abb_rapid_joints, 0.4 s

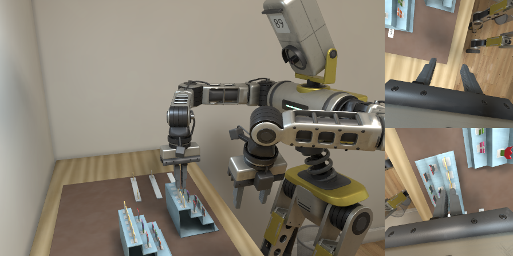R joints 93 18 -93 81 -87 88 -18, 490 -48 145, 1 0 -100, 99 -16 1, 7. L joints 112 57 -106 94 -60 85 -65, 444 243 221, -9 -33 -94, -98 18 3, 52. Torso joints 432. Base. Camera 856 816 605, -41 -86 -29, -90 43 -2
T_ROB_R: MoveAbsJ [92.9,18.1,-92.7,80.8,-87.3,88.3,-18.3], vmax, fine, tool0;
T_ROB_R: g_MoveTo 6.6;
T_ROB_L: MoveAbsJ [111.5,57.3,-106.0,94.1,-59.5,84.6,-65.4], vmax, fine, tool0;
T_ROB_L: g_MoveTo 52.3;
Set_torso [431.6];
Set_base [0.0,0.0,0.0];

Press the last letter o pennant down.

T_ROB_R: MoveAbsJ [94.2,23.4,-91.8,84.5,-86.3,89.9,-19.9], vmax, fine, tool0;
T_ROB_R: g_MoveTo 8.3;
T_ROB_L: MoveAbsJ [111.6,57.1,-106.0,94.1,-59.5,84.6,-65.2], vmax, fine, tool0;
Set_base [0.1,0.0,0.0];
